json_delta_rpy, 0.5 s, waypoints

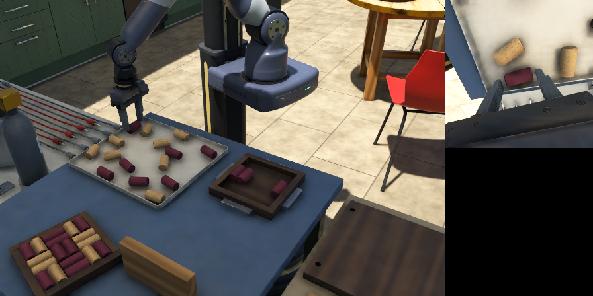R -43 -464 37, 0 0 -100, 38 -92 0, 58. Base. Camera 1019 -954 692, -65 51 -56, 63 77 -3

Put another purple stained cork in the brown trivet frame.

{"arm": {"position": {"x": -0.7, "y": -0.4, "z": -4.2}, "rotation": {"roll": -0.1, "pitch": 0.0, "yaw": 0.0}, "grip": 0.39}}
